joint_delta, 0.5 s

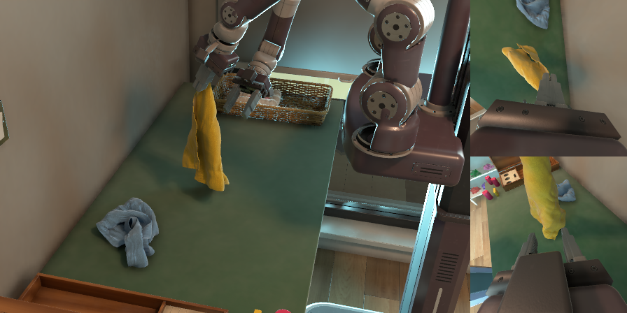R joints 18 32 49 85 -100 -60 17, 452 -120 984, 26 81 -53, 95 -31 0, 50. L joints -17 0 41 88 0 24 -98, 504 56 1136, 43 -13 -90, 81 -40 44, 2. Torso joints 804. Base. Camera 127 1312 1744, 19 -83 -53, -97 -24 2

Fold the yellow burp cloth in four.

L495448539548478358344498 B500500500
